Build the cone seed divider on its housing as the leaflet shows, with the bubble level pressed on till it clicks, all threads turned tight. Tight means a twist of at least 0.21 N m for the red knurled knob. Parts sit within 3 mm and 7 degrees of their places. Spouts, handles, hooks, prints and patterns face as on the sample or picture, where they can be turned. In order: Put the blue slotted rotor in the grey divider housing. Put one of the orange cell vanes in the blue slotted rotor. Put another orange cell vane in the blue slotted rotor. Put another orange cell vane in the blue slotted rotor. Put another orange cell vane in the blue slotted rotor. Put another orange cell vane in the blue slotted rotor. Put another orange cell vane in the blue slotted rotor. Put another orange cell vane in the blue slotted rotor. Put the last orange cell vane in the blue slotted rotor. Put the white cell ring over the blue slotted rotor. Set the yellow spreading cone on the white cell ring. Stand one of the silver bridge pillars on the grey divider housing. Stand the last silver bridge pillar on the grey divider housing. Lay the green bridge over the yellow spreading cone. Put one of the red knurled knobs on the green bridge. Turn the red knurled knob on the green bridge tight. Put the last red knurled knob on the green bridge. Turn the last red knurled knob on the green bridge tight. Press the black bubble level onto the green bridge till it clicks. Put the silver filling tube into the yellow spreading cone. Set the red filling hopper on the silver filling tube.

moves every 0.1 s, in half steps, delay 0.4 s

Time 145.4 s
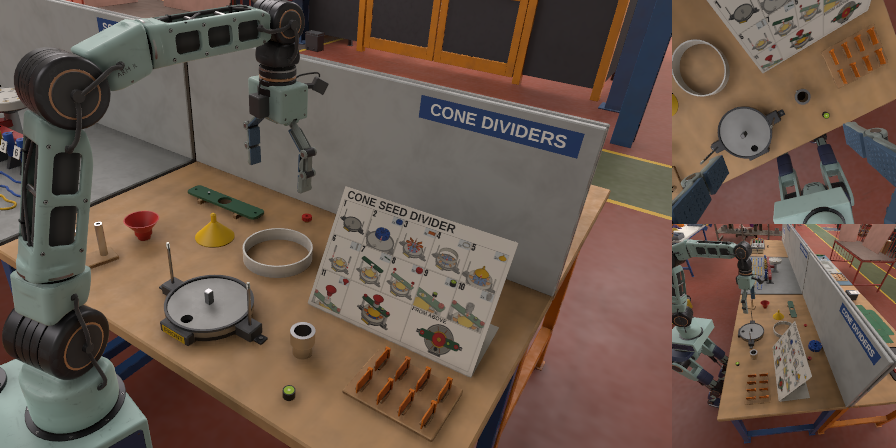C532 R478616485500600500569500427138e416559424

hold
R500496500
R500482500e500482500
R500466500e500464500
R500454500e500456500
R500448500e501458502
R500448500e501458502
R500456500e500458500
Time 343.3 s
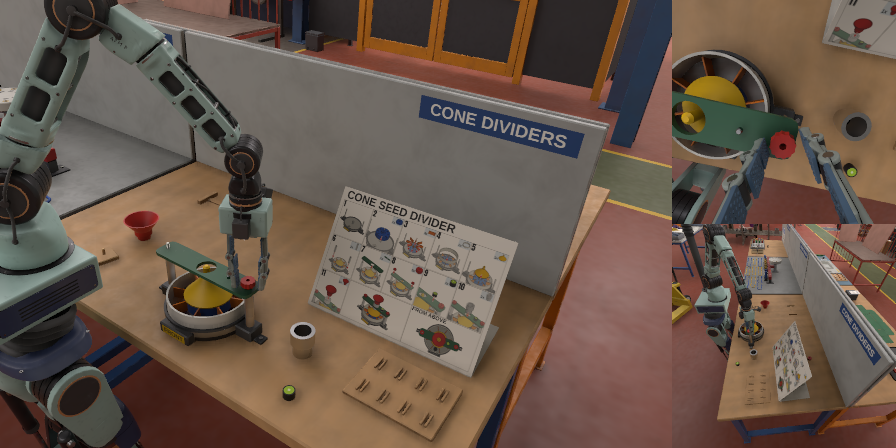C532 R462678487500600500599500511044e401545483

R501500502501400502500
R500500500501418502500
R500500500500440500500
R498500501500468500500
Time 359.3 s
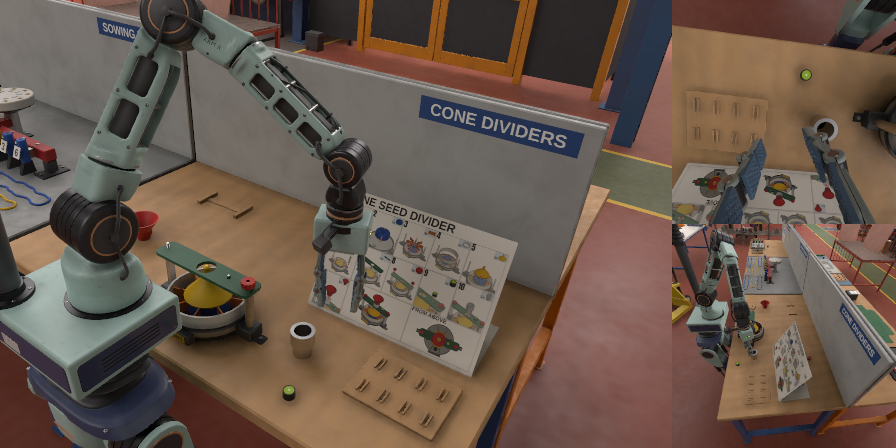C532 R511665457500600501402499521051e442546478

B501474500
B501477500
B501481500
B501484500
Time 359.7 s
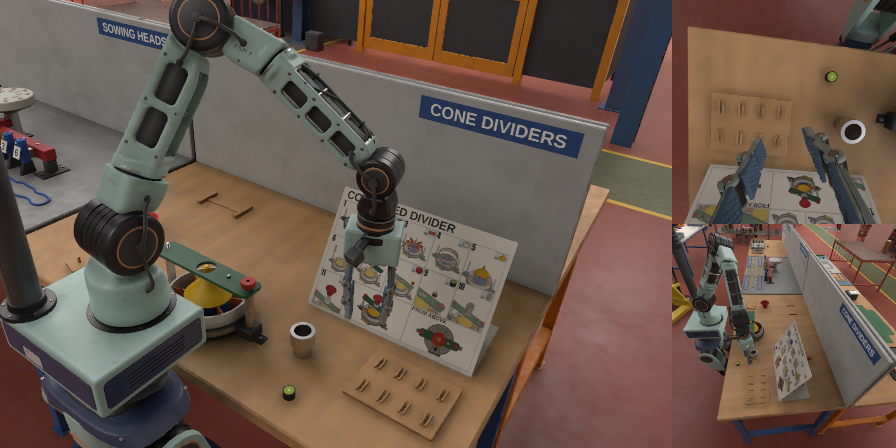C532 R525665449499600501402499521051e457546469

B501488500
B501491500
B500495500
hold
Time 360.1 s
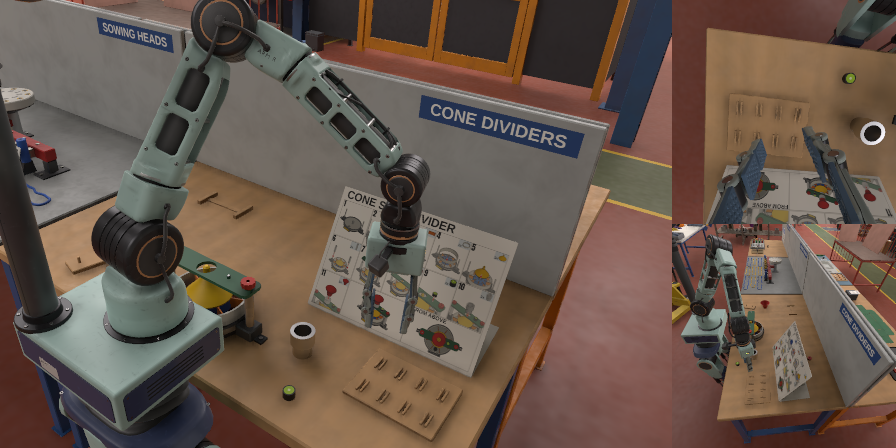C532 R533665444499600501402499521051e464546464

hold
hold
hold
hold
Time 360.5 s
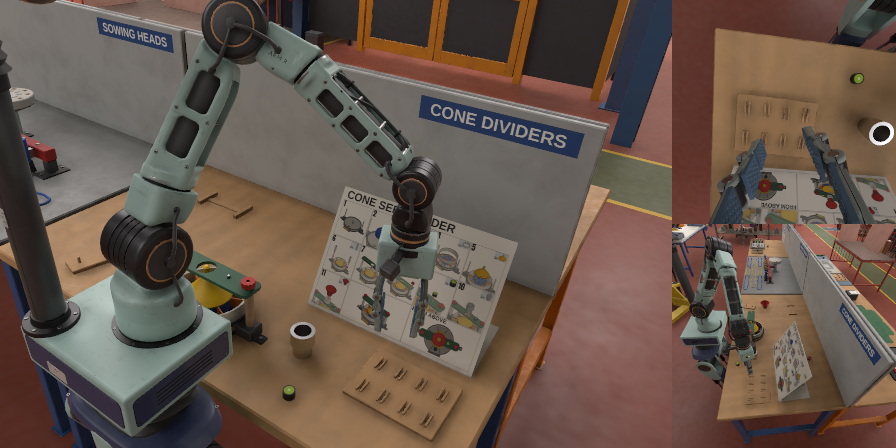C532 R536665442499600501402499521051e466546463

R491502509500498500505
R480504523500494500500
R463506543500486500500
R449508559500482500500
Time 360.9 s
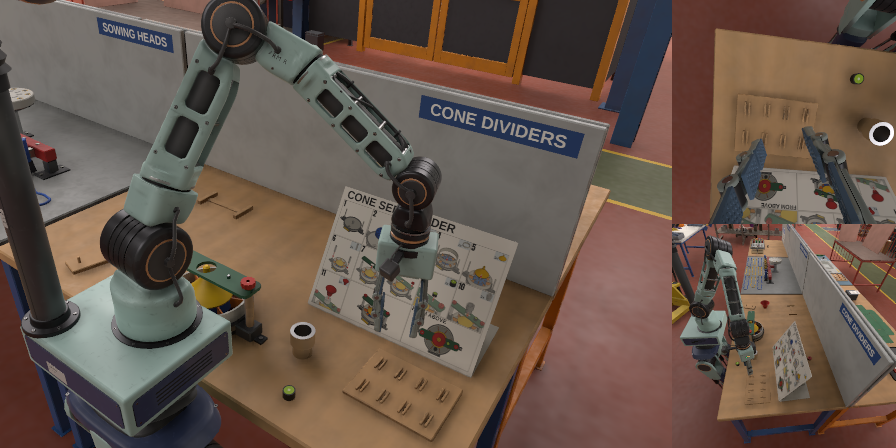C532 R536665442500600501402499521051e466546463

R437510571500478500500
R430512579500476500500
R427514583500474500500
R429512582500474500500
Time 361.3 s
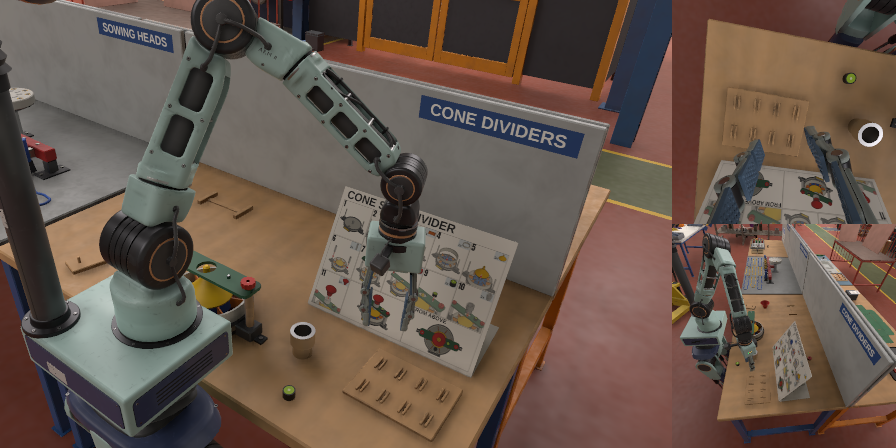C532 R530666449499600501401499514056e462545463

R428512584501474502500
R429512582501476502500
R428514580503476501500
R427512583502474499500
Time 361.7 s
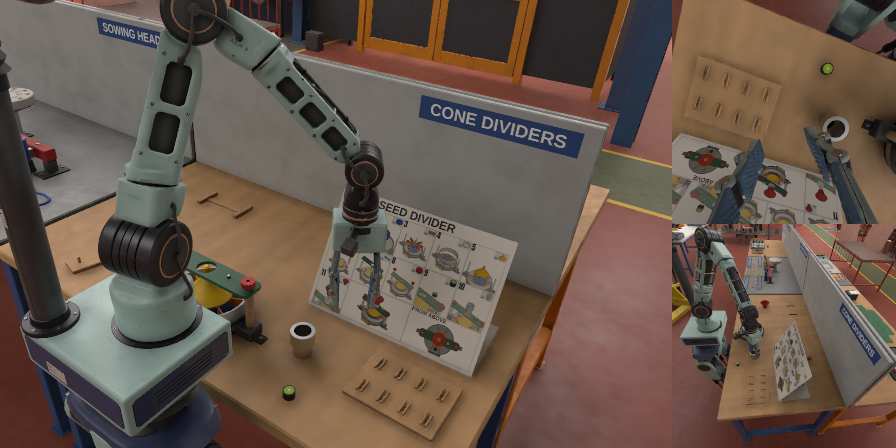C532 R515669465500600500400500495056e451541461

R427512583500474500500
R429512582501474502500
R430514585501474502500
R436512587503474501500
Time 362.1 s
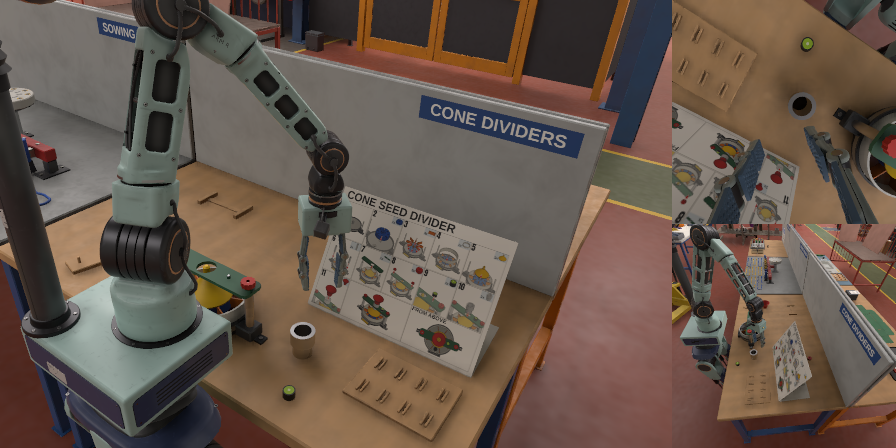C532 R497672485500600500403500474056e441539460

R446514593503472501500
R457514599501470502500
R476516605501470502500
R490516607501470502500
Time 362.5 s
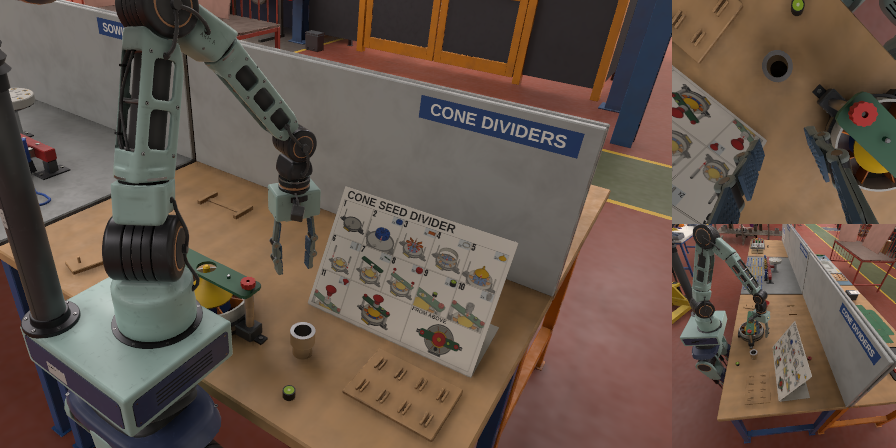C532 R484675501500600500409500458056e437540464

R510516607502470499500
R526514603502470499500
R541514602503470501500
R552514597503472501500
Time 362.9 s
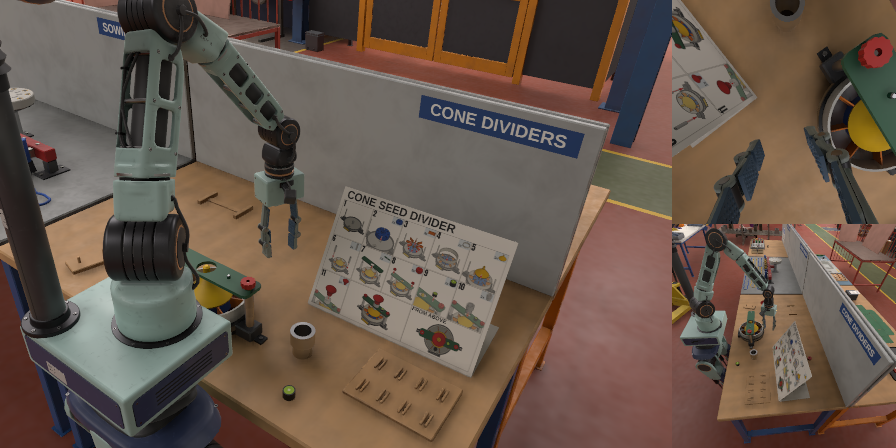C532 R476678526500600499423499437056e434547479

R559512594502474499500
R563512592502474499500
R567514587502474499500
R574514579502474499500
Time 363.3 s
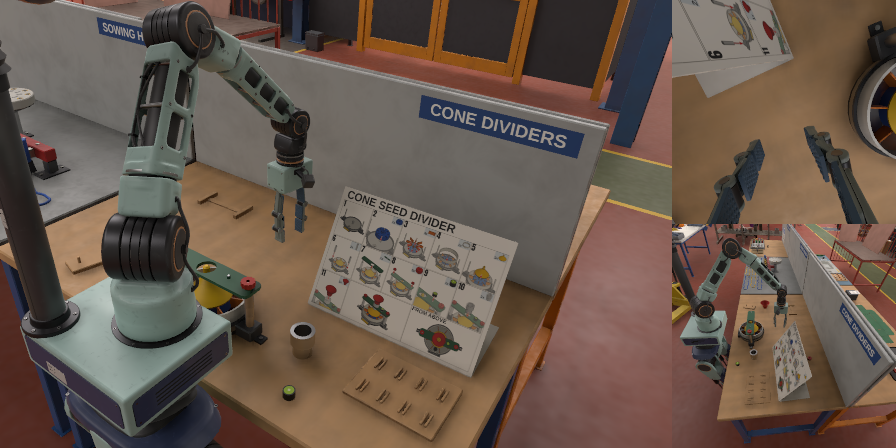C532 R481681545500600499436499423056e438555491

R585514570502470499500
R594516552503466501500
R603518528504466500500
R609518505504466498500
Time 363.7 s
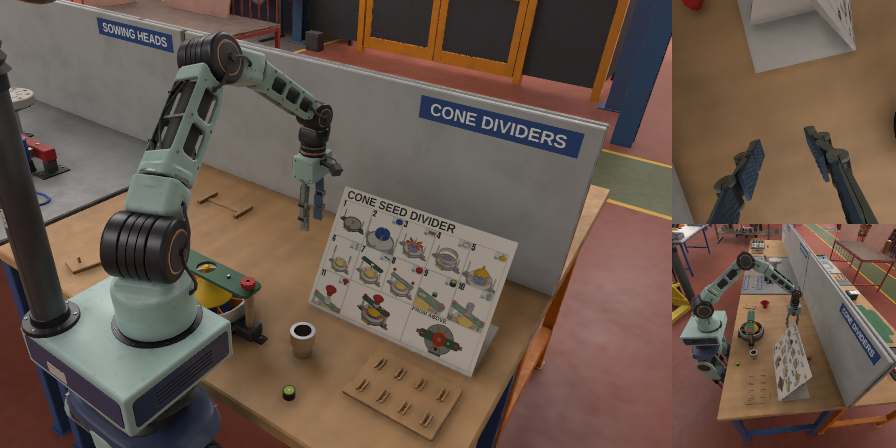C532 R495684565500600499453499412056e447569503

R609516482502468499500
R603514465502470499500
R601514451502472499500
R593512444502474499500
